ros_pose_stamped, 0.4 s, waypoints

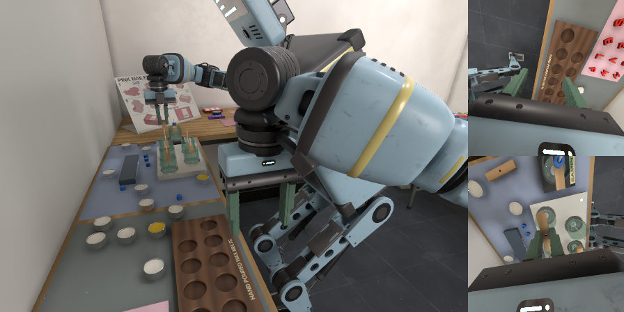R 463 -335 136, 0 1 -100, -100 -1 0, 15. L 344 390 163, 0 0 -100, 100 -1 0, 70. Base. Camera 467 688 408, -25 -88 -40, -96 28 -2
right_pose: {position: {x: 0.4631, y: -0.3353, z: 0.1363}, orientation: {x: -0.709, y: 0.705, z: 0.003, w: 0.001}}
right_gripper: {position: 0.0153}
left_pose: {position: {x: 0.3437, y: 0.3896, z: 0.1633}, orientation: {x: -0.710, y: -0.705, z: 0.000, w: 0.000}}
left_gripper: {position: 0.0696}
base: {forward: 0.0000, left: 0.0000, turn_left: 0.000}

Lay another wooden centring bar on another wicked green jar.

right_pose: {position: {x: 0.4631, y: -0.3353, z: 0.1220}, orientation: {x: -0.709, y: 0.705, z: 0.003, w: 0.001}}
right_gripper: {position: 0.0073}
left_pose: {position: {x: 0.3437, y: 0.3896, z: 0.1634}, orientation: {x: -0.710, y: -0.705, z: 0.000, w: 0.000}}
